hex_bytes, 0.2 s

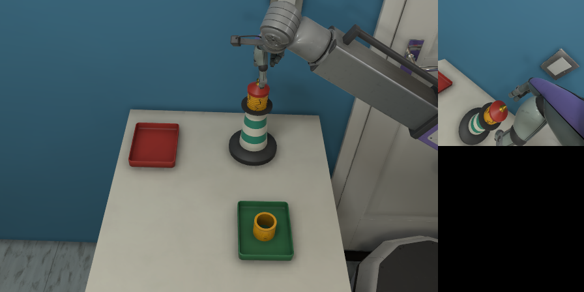R 114 676 919, 0 100 0, 0 0 100, 70, tips 15 5 122, 23 90 123, 6 90 123, -8 31 78, -18 32 71. Camera 970, 1 71 70, 100 -2 0

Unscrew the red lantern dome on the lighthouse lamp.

8058CA8707FD7FA9383E8800800800800800800800800800800800800800800800
